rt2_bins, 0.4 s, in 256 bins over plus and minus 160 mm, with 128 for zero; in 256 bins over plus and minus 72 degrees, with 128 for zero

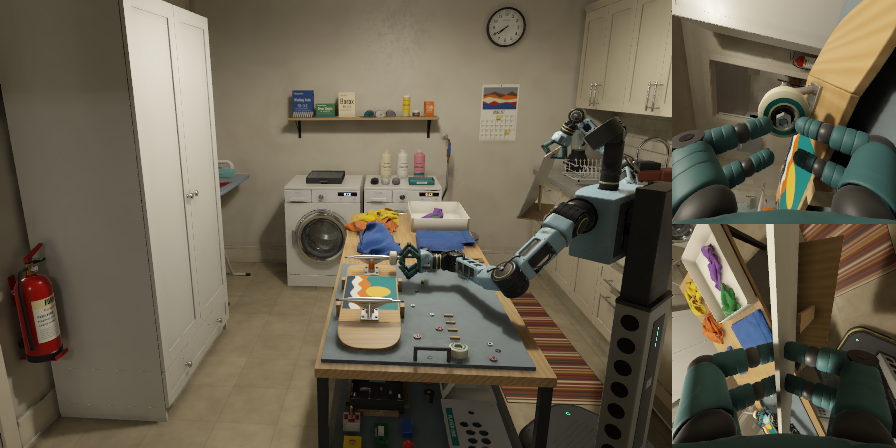R 483 -418 410, 42 13 -90, -86 -27 -44, 0, tips 19 -7 107, 19 6 108, -19 6 108, -19 -7 108. L 585 487 103, 71 70 0, 13 -13 -98, 18, tips 19 17 109, 19 -17 109, -19 -17 109, -19 17 109. Base. Camera -633 1809 738, 74 -62 -26, -65 -76 -1

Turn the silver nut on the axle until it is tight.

0 128 128 128 128 128 128 255 128 128 128 128 128 128 128 128 128 128 128 128 134 123 120 70 78 142 214 128 128 128 128 128 128 128 128 128 128 128 128 128 128 128
